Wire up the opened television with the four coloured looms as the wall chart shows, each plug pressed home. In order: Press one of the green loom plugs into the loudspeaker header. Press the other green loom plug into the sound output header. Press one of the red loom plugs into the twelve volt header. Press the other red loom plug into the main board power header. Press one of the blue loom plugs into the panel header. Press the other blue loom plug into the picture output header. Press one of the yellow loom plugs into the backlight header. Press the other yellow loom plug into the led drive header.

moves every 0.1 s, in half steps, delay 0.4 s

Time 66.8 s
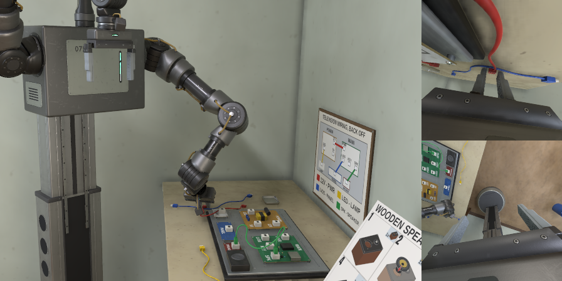C512 R434528556500600500427500432110e375434538 L498658678518567572403500524023e521564638

hold
hold
hold
hold
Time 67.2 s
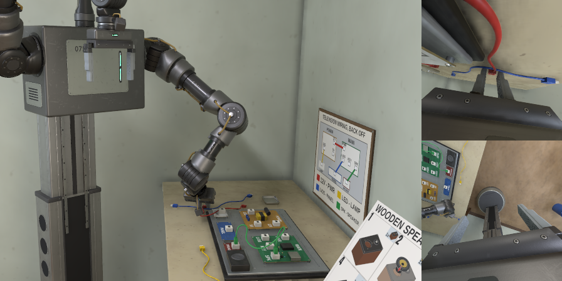C512 R434528556500600500427500432110e375434538 L498659678518567572403500524023e521565638

L500488500
L500472500
L500452500
L502434499e524456493
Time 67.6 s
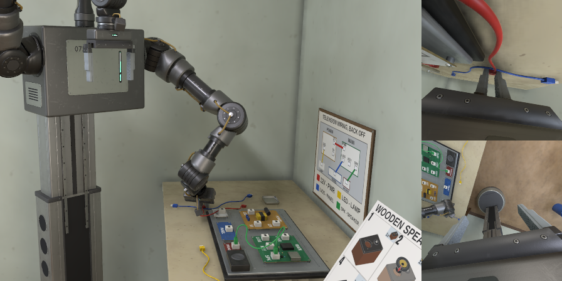C512 R434528556500600500427500432110e375434538 L498658678518567572403500524015e521565638

L501414494499498498500e525432473
L505400489498496494500e525418466
L508400480492490481500e517410454
L512410472484480467500e508416455
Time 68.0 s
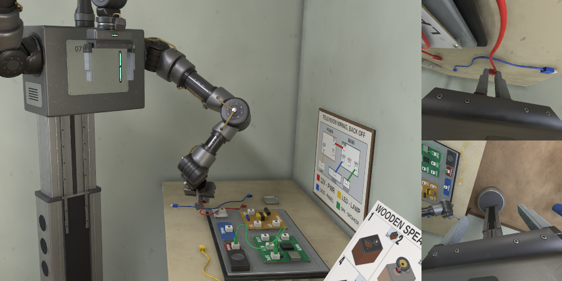C512 R434528556500600500427500432110e375434538 L498651678518567572403500524015e523561638

L518432463475472454500e497430453
L522454458471468447500e490450458
L527472454466466448500e488462465
L531480447462466449500
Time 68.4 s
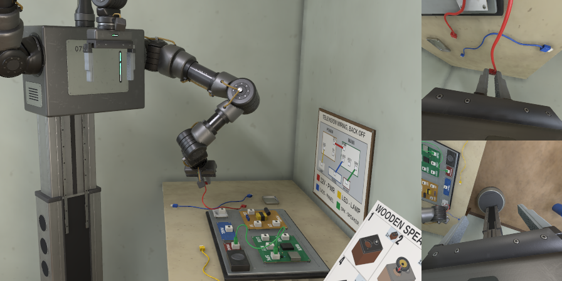C512 R435528556500600500427500432110e375434538 L499631675521570569402511518015e528544631

L538486442460466450500
L541488437458464454500
L547488435455464456500
L552490434454464459500
